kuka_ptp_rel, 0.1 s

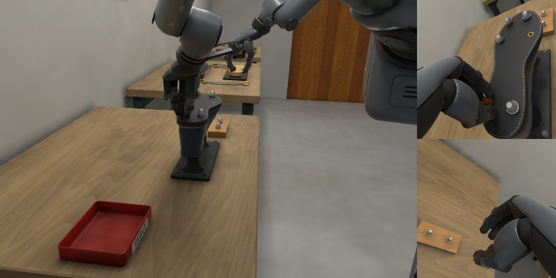R joints -8 142 -16 128 84 -12 56, 512 -387 217, 0 0 -100, 100 0 0, 29, tips 17 24 124, 26 69 125, 6 69 125, -13 40 67. L joints 107 65 -110 109 -92 30 -148, 521 44 175, 0 -1 -100, -79 61 -1, 11, tips 17 -34 123, 25 -61 124, 6 -62 124, -13 -40 65. Torso joints 649. Base. Camera 164 837 416, 33 -88 -34, -93 -36 2

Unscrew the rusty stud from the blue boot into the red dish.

R: GRIP(29.2)
L: PTP_REL {A1 1.92, A2 -1.45, A3 -0.25, A4 1.16, A5 -5.62, A6 3.59, A7 12.66}
L: GRIP(0.0)
L: SET_ring({ring_x 0.0, ring_y -0.1, ring_z -1.5})
